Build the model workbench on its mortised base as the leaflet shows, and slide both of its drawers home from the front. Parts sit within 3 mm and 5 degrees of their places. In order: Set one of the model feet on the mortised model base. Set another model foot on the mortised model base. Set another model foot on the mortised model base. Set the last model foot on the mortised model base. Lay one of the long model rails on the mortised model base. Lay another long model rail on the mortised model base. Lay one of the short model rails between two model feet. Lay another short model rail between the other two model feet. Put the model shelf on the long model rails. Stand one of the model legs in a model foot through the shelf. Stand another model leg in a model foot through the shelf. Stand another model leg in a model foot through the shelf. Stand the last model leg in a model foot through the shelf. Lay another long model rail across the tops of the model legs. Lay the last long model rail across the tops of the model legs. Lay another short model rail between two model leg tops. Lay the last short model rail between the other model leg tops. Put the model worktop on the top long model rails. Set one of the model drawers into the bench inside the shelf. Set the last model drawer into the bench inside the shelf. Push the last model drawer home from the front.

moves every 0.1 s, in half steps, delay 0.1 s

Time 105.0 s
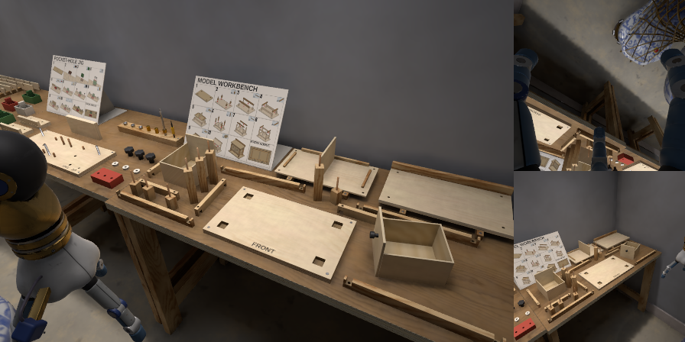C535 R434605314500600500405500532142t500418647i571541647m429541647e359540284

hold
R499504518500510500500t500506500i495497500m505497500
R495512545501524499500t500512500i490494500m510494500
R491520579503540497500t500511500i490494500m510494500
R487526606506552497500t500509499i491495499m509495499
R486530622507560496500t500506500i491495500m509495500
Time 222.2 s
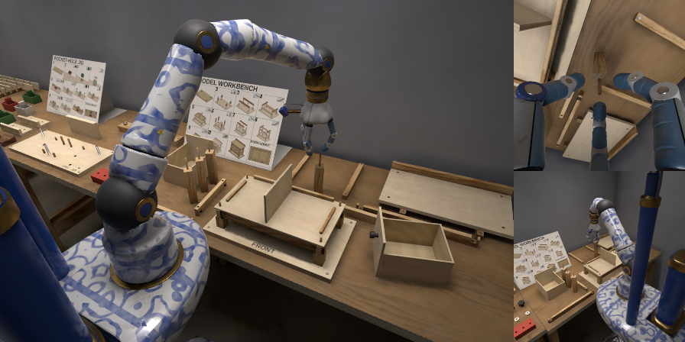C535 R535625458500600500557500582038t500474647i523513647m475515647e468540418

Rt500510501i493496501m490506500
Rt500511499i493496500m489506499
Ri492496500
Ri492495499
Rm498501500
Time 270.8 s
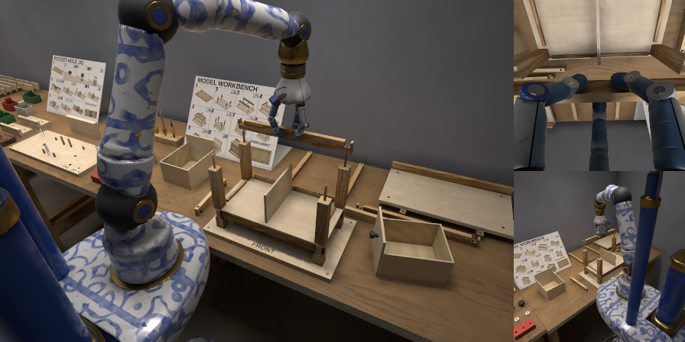C535 R517602440498600497452501588025t500475647i522511647m490506647e454521395

R500508500
R500508500
R500508500
R500506500
hold
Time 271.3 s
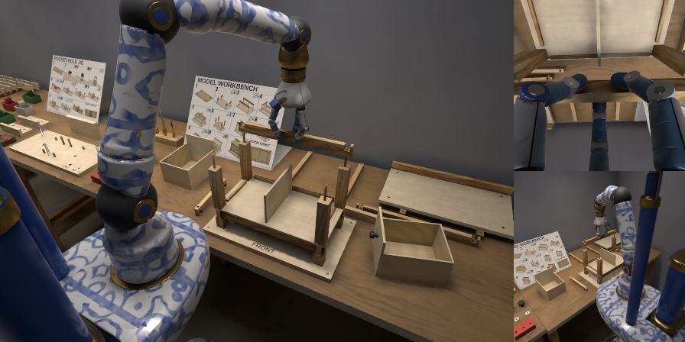C535 R517605440498600497452501588025t500475647i522511647m490506647e454522395

hold
hold
R498520499
R500540500
R500544500
R500532500
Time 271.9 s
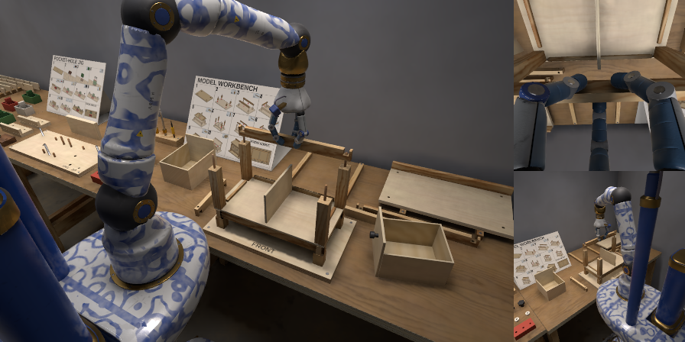C535 R517610440498600497452501588025t500475647i522511647m490506647e455522397

R498516499
hold
R500500500
hold
Ri498502500m506496497
Rt500501500i499501500m502499499
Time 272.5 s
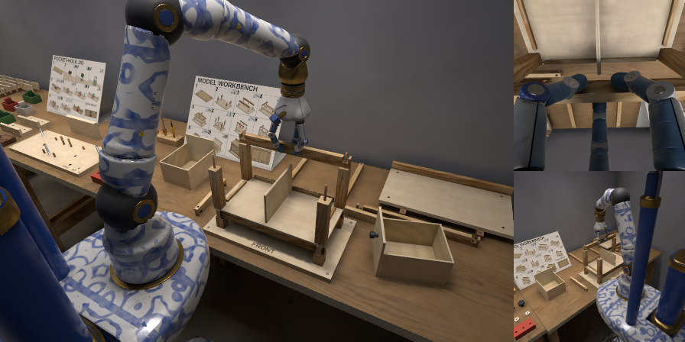C535 R516613440498600497452501588026t500475647i523511647m489507647e455523397

Rt500499500i501500500m499500500
Rt500498500i501501500m499501500
Rt500497500i502501500m499501500
Rt500497500i503502500m498501500
Rt500497500
Rt500499500
Rt500501500i500501500m497502500
Rt500503500i498501500m492504500
Ri497500500m491505500
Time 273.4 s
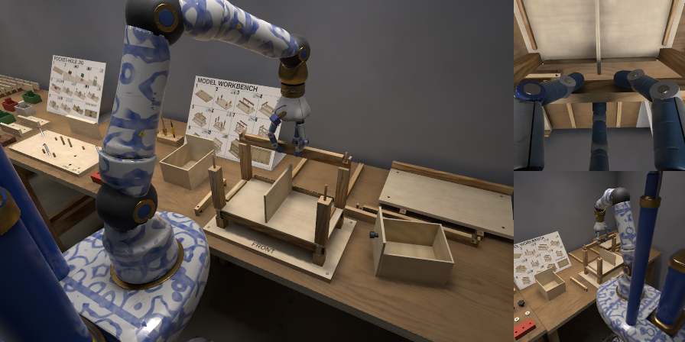C535 R516613440498600497452501588034t500472647i526513647m484509647e455523397

hold
hold
hold
R499486497
R499470497
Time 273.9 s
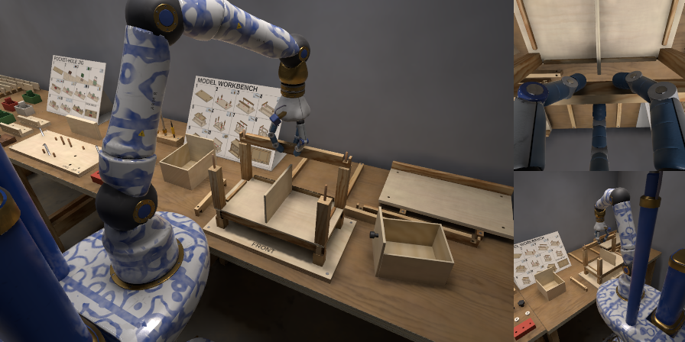C535 R516612440498600497452501588037t500474647i523513647m477513647e455523397

R499450497
R498438499
R500442500
R500458500
R500478500
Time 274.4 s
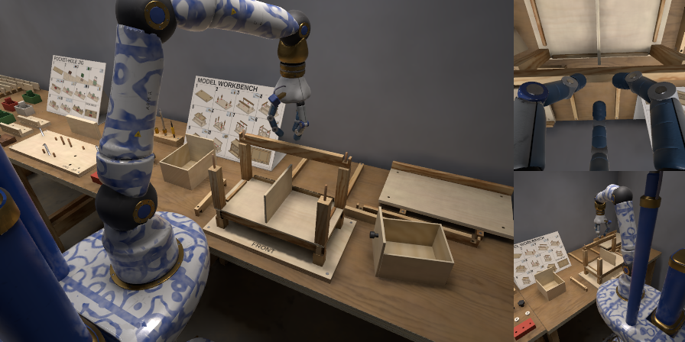C535 R516599439498600498452501588037t500474647i523513647m477513647e453521394

R500492500i499500500
hold
hold
hold
B500495500
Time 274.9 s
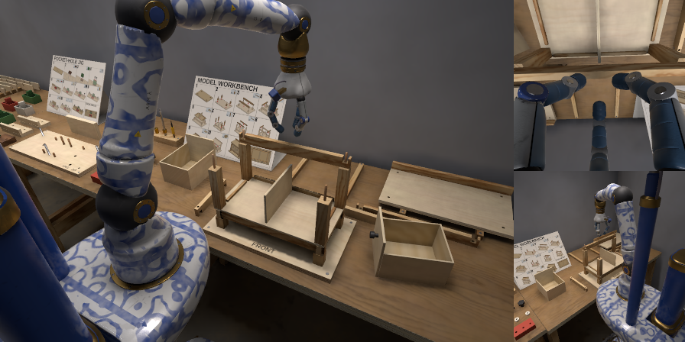C535 R516598439498600497452501588036t500474647i522513647m477513647e453521394

B500487500
B500477500
B499468500
B499460500
B499454500
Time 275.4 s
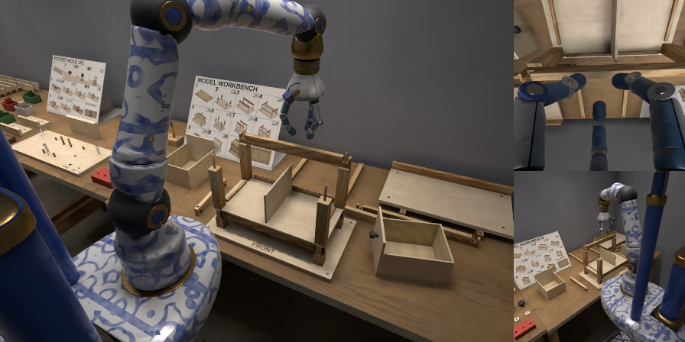C535 R527598433498600497452502588036t500474647i522513647m477513647e464521387

B499450500
B498447500
B498446500
B498446501
B499450500
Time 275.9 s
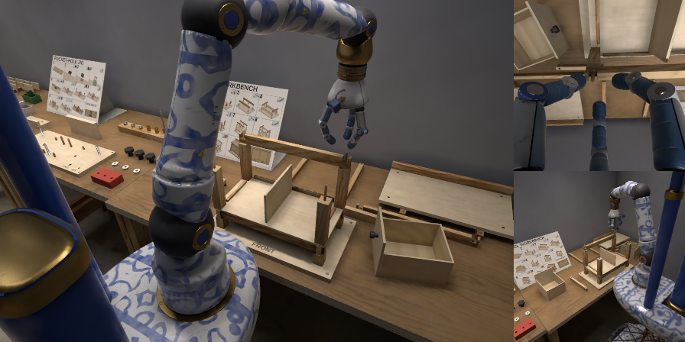C535 R551598418498600497452501588036t500474647i522513647m477513647e488521373

B499454500
B499461500
B499468500
B499477500
B500487500
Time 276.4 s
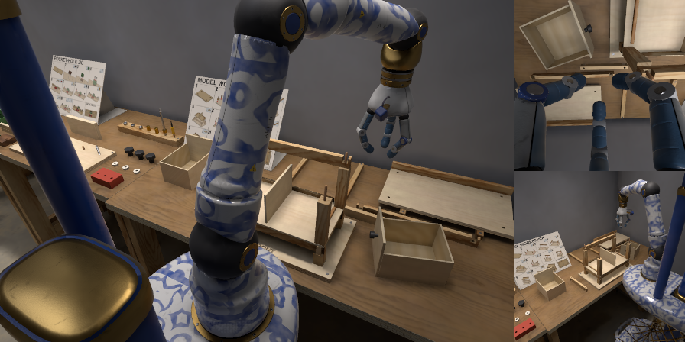C535 R568598409498600498452501588036t500474647i522513647m477513647e504521363

hold
hold
hold
hold
hold
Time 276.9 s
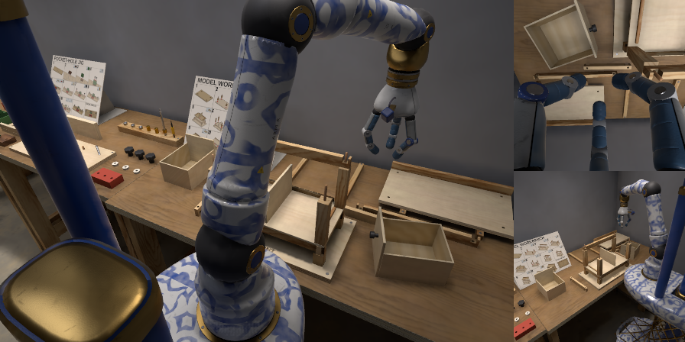C535 R568598408498600497452501588036t500474647i522513647m477513647e505521363

hold
R508510503500518500500
R516524505502540501500
R525538509501560503500
R529544510501572503500
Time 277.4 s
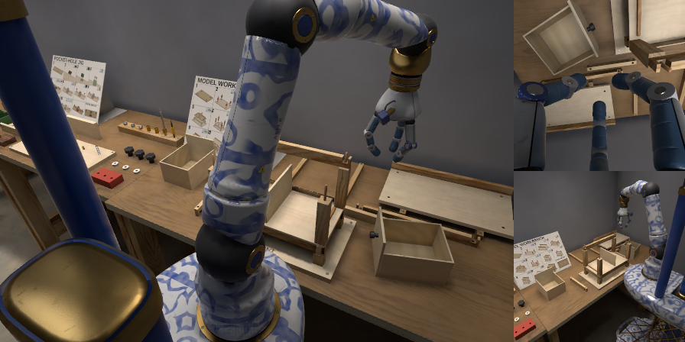C535 R571603410497600498476501597036t500474647i522513647m477513647e508523366

R532550509501580503500
R534550510501580503500
R533548512499580504500
R533548512499580504500
R533550512499580504500
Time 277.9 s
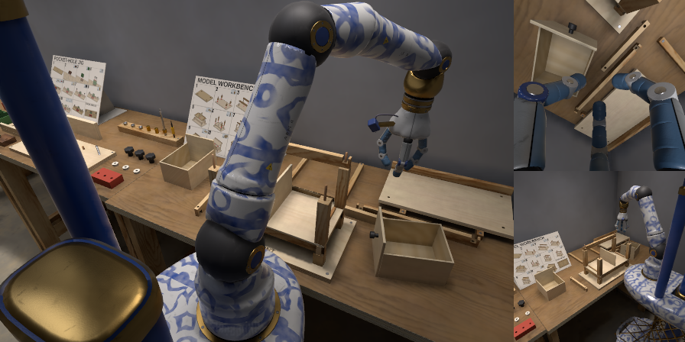C535 R580616413492600501547503588036t500474647i522513647m477513647e516530375

R532548509498580506500
R532548509497580505500
R532548509497580505500
R531548511496580507500
R533548512496580507500e530548534
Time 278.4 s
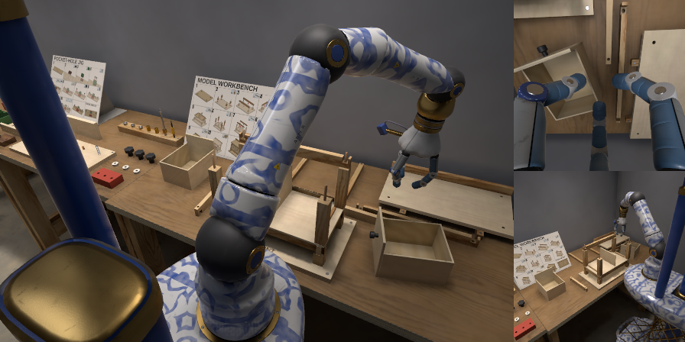C535 R588628416488599504593510534036t500474647i522513647m477513647e524540384

R533550512496580507500e528550533
R531550511494578508500
R532548509494580508500
R534548510493580507500
R533548512492578509500
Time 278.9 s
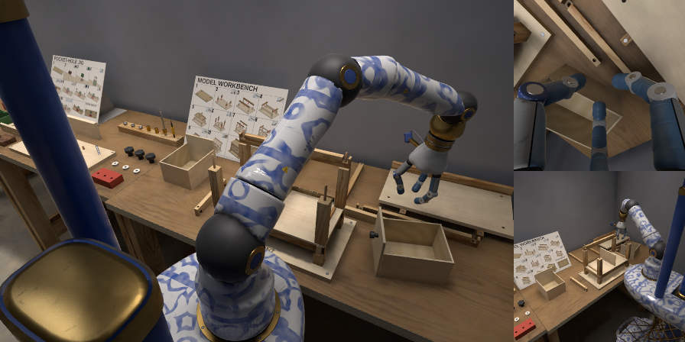C535 R597641419485599508591517462036t500474647i522513647m477513647e533554391

R531550511491578511500
R532550509492574509500
R528548509493566507500
R518550505496546507500
R508550503498524503500
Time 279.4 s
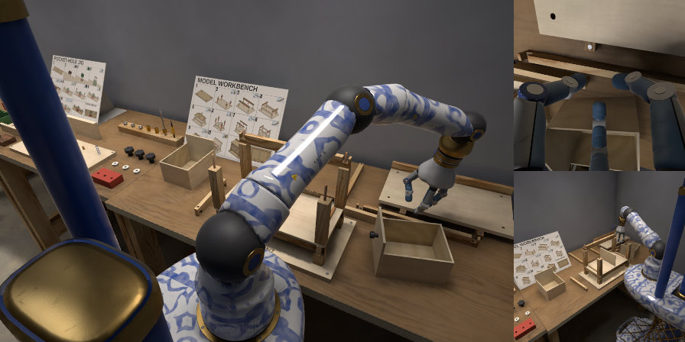C535 R604654422481598510552519416036t500474647i522513647m477513647e541569393

R502534501
R502512501501502498500
hold
hold
hold
hold
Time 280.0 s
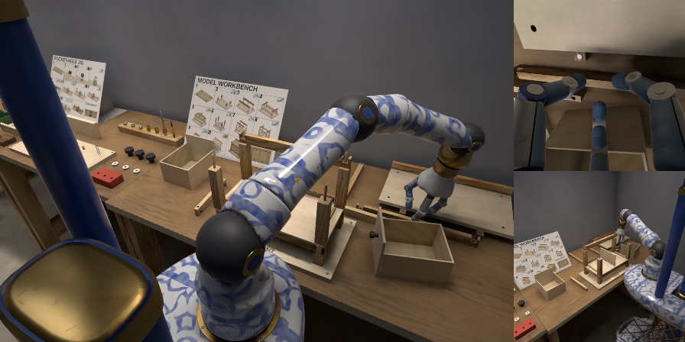C535 R604659422481598511548519414036t500474647i522513647m477513647e542571393

R498498499
hold
hold
hold
R501522498
R499544497
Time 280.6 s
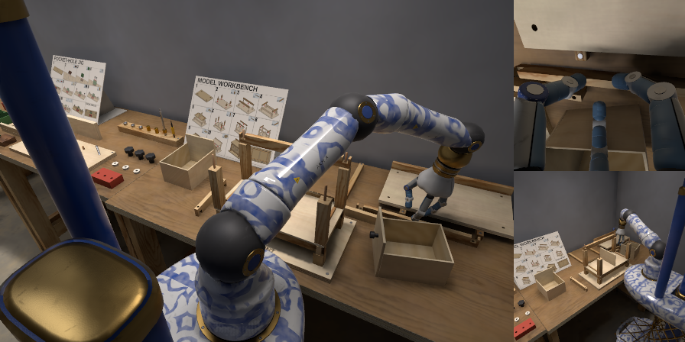C535 R604660422481598511548519415036t500474647i522513647m477513647e542572393

R498548496
R496534495
R498518496
R499506497
R500500500
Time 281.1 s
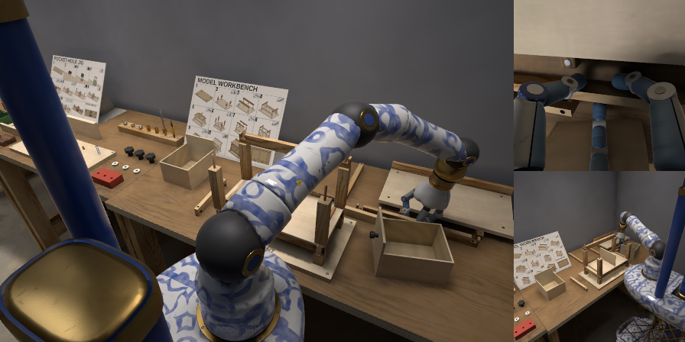C535 R604668421481598511548519414036t500474647i522513647m477513647e543575394

hold
Rm507496500
hold
Rm507496500
Rm508495499
Rm509495498
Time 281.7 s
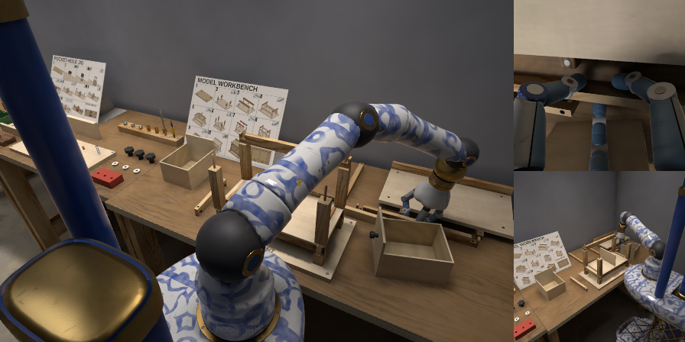C535 R604668421481598511548519414031t500474647i522513647m484509647e543575394

Rm509495497
Rm510494496
Rm511494495
Ri499501500m510495495
Rt500502499m508495495
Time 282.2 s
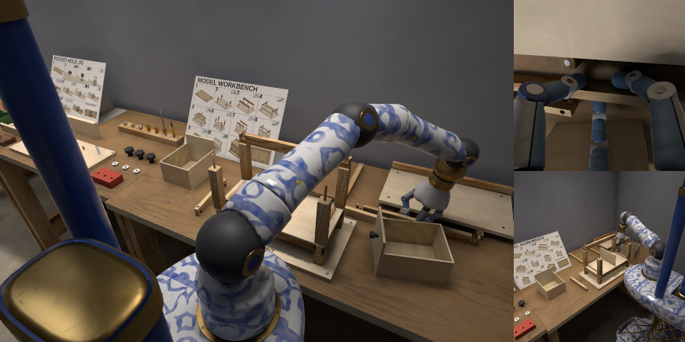C535 R604668421481598511548519414027t500473647i524511647m491505646e543575394

Ri497502499
hold
Rm507495496
R500494500
R500470500
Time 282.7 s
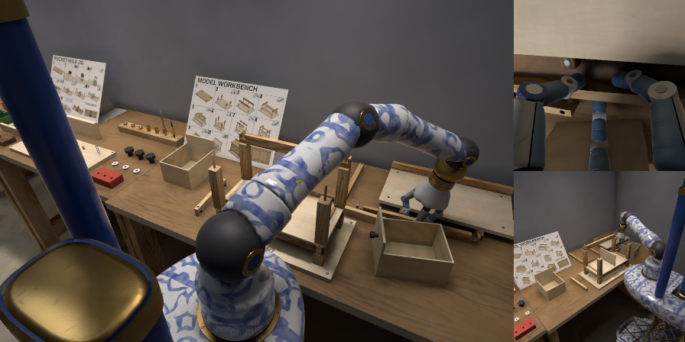C535 R604668421481598511548519414027t500473647i524511647m491505646e543575394

R498442499e487472501
R489412498
R479392498
R464384496
R452382492
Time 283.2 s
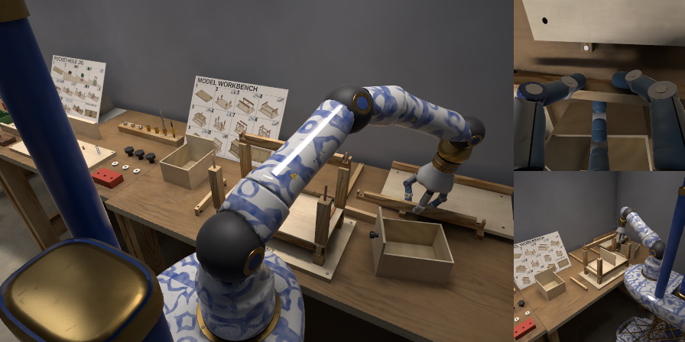C535 R601648420482598511548519415027t500473647i524511647m491505646e536560393

R445380492
R445380492
R445380492499500502500e441432480
R445382492e441438477
R442382493e442442471
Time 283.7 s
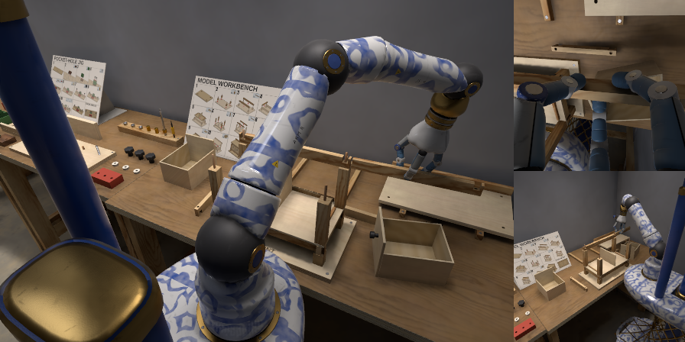C535 R587617418482598512548519415027t500473647i524511647m491505646e520540388

R439388491499502502500
R421406489
R399430486
R383460485500500500500
R374484484
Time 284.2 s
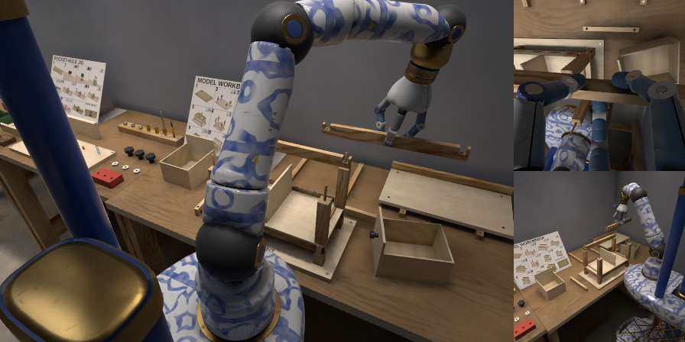C535 R566594415483598512548519414027t500473647i524511647m491505646e500524374

R370498483501500503500
R370502483501502503500
R369502481
R369502481
R370502483500500500500
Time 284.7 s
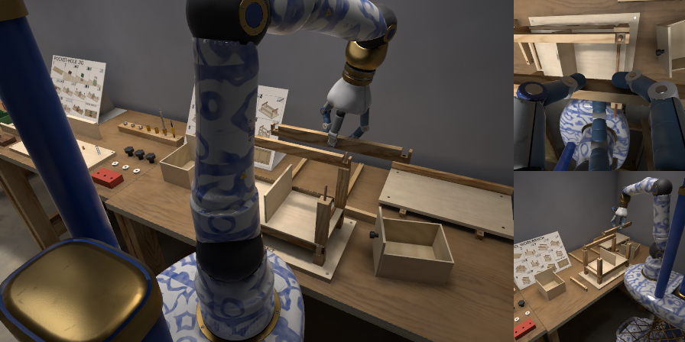C535 R532593411483598513547520414027t500473647i524511646m491505646e490515339

R370504483
R374510484
R387520485
R420530490499502502500
R457532493
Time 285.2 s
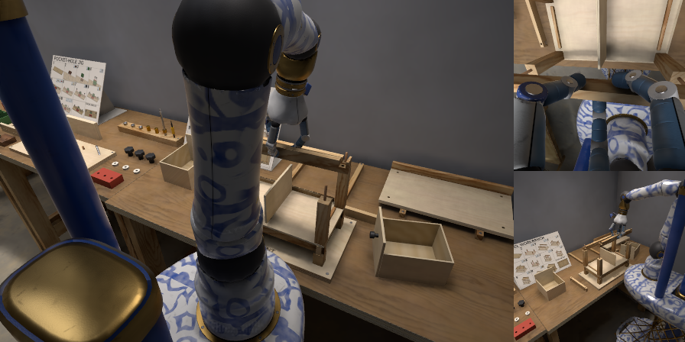C535 R501597406485598513547519414027t500473647i524511646m491505646e492517321

R482522498501500503500
hold
R500500500
hold
hold
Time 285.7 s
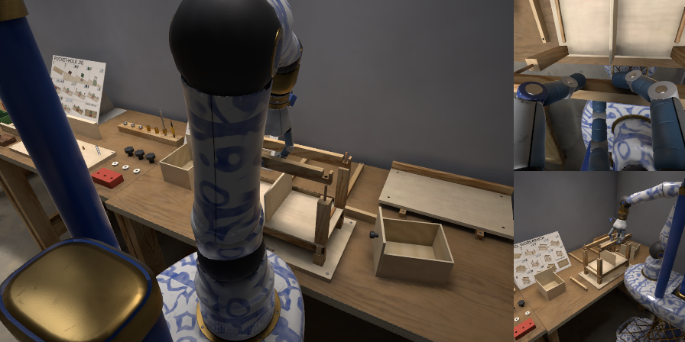C535 R498601406484598514546520413027t500473647i524511646m491505646e492517321

R502502501
R502504501501500498500
R502504501
R501504498
R501506498
R500506500
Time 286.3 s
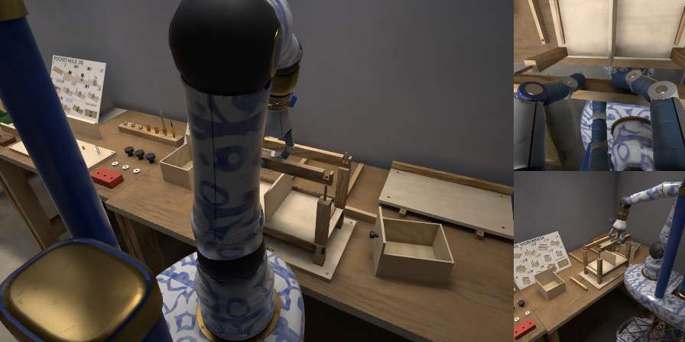C535 R498602406484598514546520414027t500473647i524511646m491505646e492517321

R500506500
R500506500
R500508500
R500508500
hold
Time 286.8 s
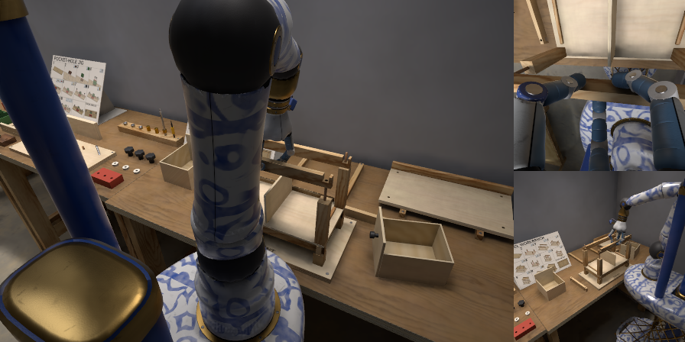C535 R498604406484598514546520414027t500473647i524511646m491505646e492517322

hold
R500500500
hold
R500504500
R500520500
R500538500
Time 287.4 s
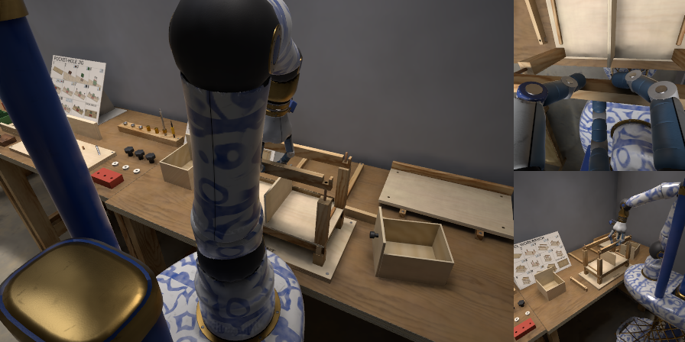C535 R498606406484598514546520414027t500473647i524511646m491505646e491516323

R500542500
R500534500
R501516498
hold
hold
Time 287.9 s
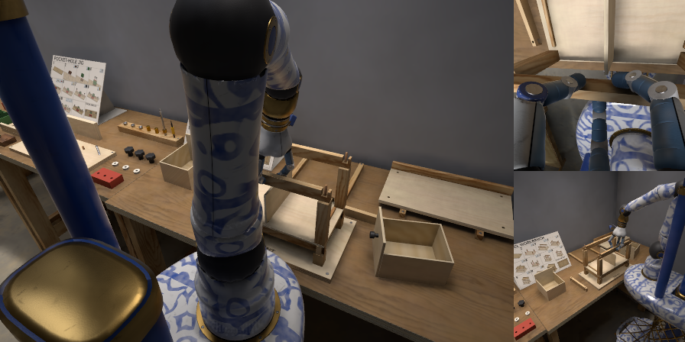C535 R498613406484598514546520414027t500473647i524511646m491505646e491516326

R500500500
Ri498501500m505496497
Rt500501500i499500500m502499499
Rt500499500i501500500m499500500
Rt500498500i501501500m499501500
Rt500497500i502502500m499501500
Rm499501500
hold
R502496501t500503500i496500500m491505500
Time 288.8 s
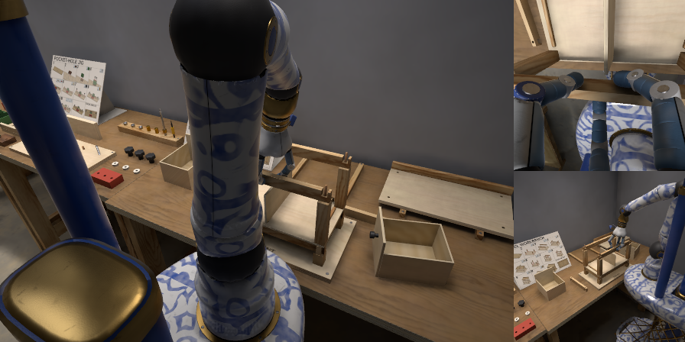C535 R498613406484598514546520414032t500470647i526513647m488507647e491516326

R501474503t500505500i495499500m491505500e509504487
R499450504500498500500t500503500i497501500
R492434512501492498500t500502498i496499498m501499498
R482432524501482496500t500502500i498500500m498501500
R459456547501460491500
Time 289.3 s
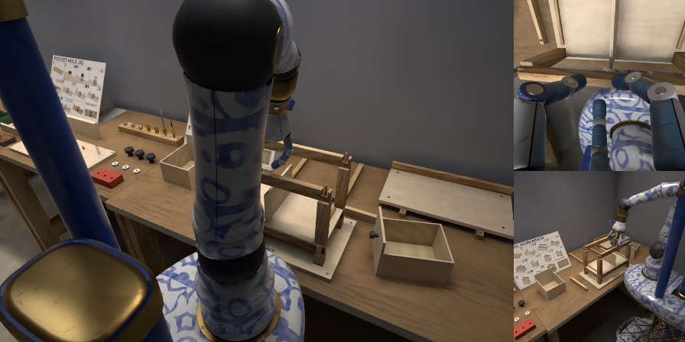C535 R497601408485598514552520417031t500475646i521512646m482511646e492517323

R438484572503438488500i500500501
R425504587503426485500
R422514592503422485500
R419532593502420487500
R422550590502422487500
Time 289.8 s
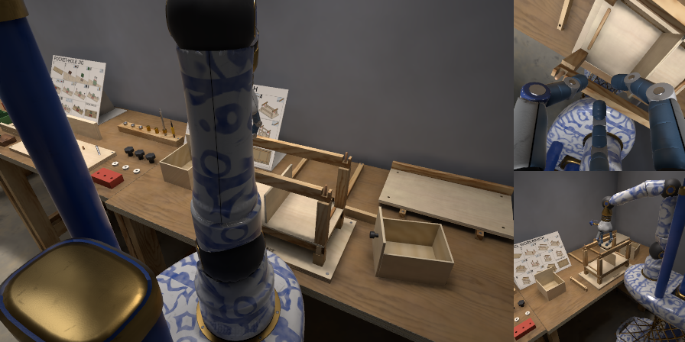C535 R478601429491599507593511465032t500476647i521512647m479512646e484515347

R428572584502428489500
R436590575501434491500
R446606563500444493500
R454616556501452496500e452546595
R461618548499458497500
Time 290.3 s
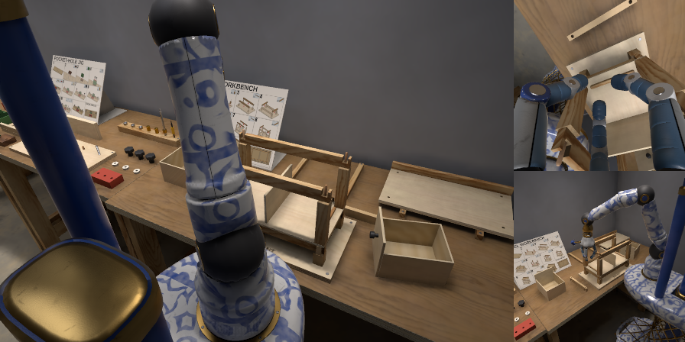C535 R462625448497600502598503520032t500476647i521512647m479512646e470524375

R462620547501458496500
R462622547501460496500
R464618543501462498500
R472596535500470500500
R482570524500480500500
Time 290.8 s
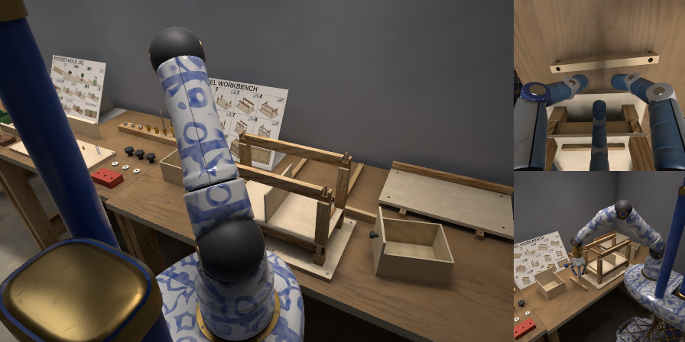C535 R453655459500600499586501551032t500476647i521512647m479512646e462541397

R491538511503490499500
R498514503
hold
hold
R500520500
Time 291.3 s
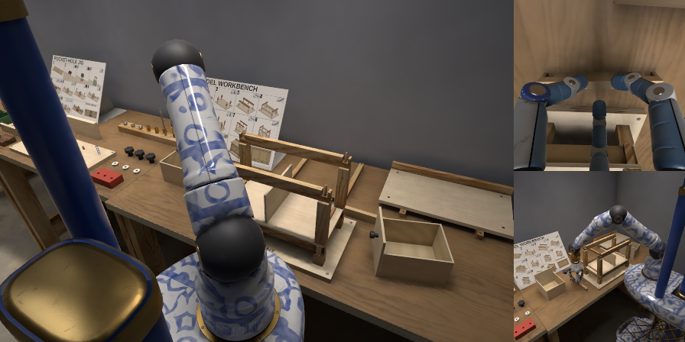C535 R452660460500600500583500555032t500476647i521512647m479512646e461544399

R502538501
R503542499
R506532499
R505518496
hold
